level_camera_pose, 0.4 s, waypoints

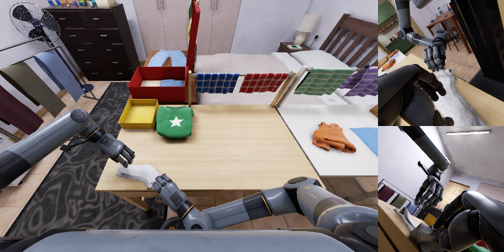R -129 575 159, -58 60 55, -40 -80 45, 0, tips 16 41 122, 24 56 124, 6 58 124, -13 56 121. L -294 534 244, 10 99 -11, -93 14 34, 40, tips 17 -19 123, 26 -75 125, 6 -75 124, -15 -75 121. Base. Head 0 50. Camera 1400, 0 77 64, 100 0 0
R468644290442560555460420545000t500500500i500500500m500500500r500500500 L426634311510599489407514534040t500500500i500500500m500500500r500500500 B500500500 E500500

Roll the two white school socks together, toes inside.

R467643290442560555460420545013t500491502i500505500m500504501r500505500 Li500501500r500499500
